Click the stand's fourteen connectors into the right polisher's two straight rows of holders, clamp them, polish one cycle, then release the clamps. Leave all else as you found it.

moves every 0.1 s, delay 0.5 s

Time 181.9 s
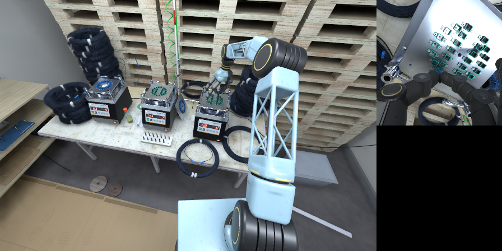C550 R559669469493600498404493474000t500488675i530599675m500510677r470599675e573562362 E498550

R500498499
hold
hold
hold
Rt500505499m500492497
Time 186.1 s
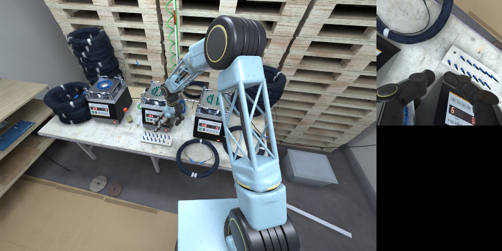C550 R478694412499600499405499469012t500481676i530624657m500517678r470625657e531543346 E498550

R480530499
R487520499
R493511499
hold
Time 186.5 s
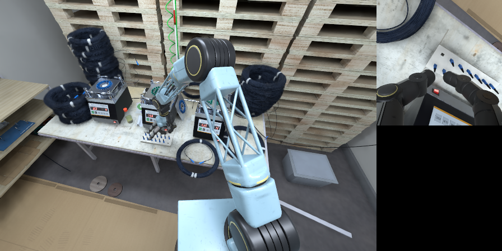C550 R466711411500600499405500468012t500481676i530624657m500517678r470625657e518557354 E498550

R499502500
hold
R500501500
hold
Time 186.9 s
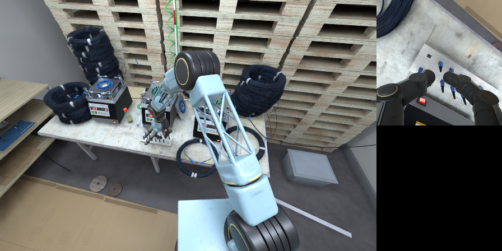C550 R457724410500600500405500467012t500481676i530624657m500517678r470625657e509567358 E498550

hold
R501506500
R500512500
R500517500
R500518500
R501515500
